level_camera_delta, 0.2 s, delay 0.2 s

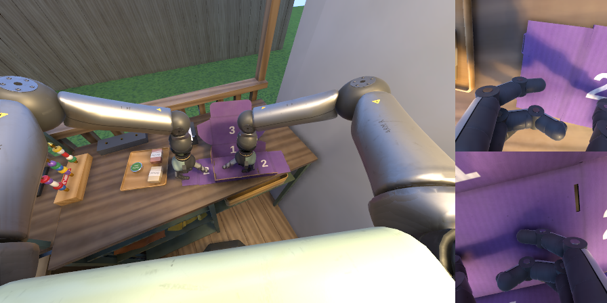R 83 650 389, 5 100 7, 100 -5 0, 59, tips 0 -98 131, 23 -7 135, 0 -21 98, -23 -7 132. L -192 622 337, -14 99 -1, 96 13 23, 53, tips 0 92 135, 23 7 135, 0 22 97, -23 7 135. Base. Head -7 53. Camera 657, 0 80 60, 100 0 0

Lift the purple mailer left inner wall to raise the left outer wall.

R504510499500501494485t500508507i500500500m500500500r500511508 L452511500503493481505t500506496i500500500m500500500r500500500 B500500500 E499501
